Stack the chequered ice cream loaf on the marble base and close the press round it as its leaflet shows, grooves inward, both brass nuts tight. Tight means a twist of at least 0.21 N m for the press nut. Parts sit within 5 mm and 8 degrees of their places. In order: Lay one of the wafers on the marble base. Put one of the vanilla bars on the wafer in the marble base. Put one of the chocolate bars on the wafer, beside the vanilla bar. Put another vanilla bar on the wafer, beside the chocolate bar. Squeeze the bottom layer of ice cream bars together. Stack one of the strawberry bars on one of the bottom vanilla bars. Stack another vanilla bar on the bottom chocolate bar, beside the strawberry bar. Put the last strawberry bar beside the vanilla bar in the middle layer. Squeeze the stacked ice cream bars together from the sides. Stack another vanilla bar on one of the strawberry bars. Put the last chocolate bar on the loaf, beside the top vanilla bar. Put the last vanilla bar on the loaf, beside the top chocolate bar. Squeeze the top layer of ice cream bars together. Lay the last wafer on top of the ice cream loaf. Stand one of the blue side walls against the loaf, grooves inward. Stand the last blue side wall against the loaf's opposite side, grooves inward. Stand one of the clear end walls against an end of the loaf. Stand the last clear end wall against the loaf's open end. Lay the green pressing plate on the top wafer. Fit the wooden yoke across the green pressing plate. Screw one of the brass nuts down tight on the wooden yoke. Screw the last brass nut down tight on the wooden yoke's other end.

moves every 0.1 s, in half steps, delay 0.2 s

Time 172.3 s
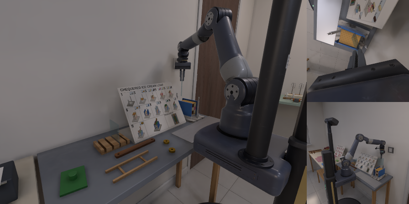C515 R557531514500600499401500515005e580450437

R506506503
hold
hold
hold
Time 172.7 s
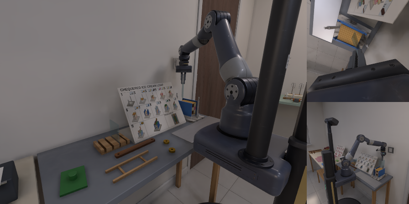C515 R558535516500600499401500511005e580451438

hold
hold
hold
R501500496
hold
hold
R500498498
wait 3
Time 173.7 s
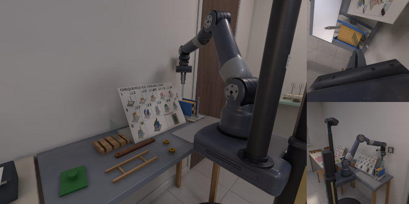C515 R558535516500600500401500511005e580451438

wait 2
R500508500
R500518500502498500500
R500520498
R500514498500500500500
R500510498500502500500
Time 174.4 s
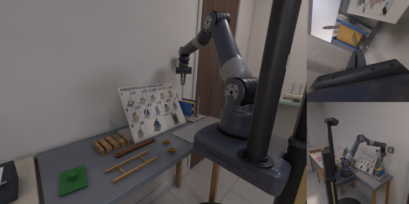C515 R558538516500600500401500510005e579451439

R500506500500508500500
R500502502500528500500
R497500504500548500500
R497498506500558500500
